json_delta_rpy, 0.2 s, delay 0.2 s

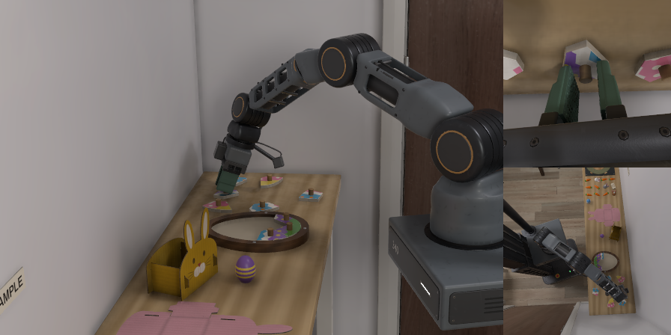R 453 -500 28, 36 -1 -93, 3 100 0, 23. Base. Camera 617 1336 690, -12 -94 -32, -99 13 -3

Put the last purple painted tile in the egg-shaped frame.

{"arm": {"grip": 0.00}}
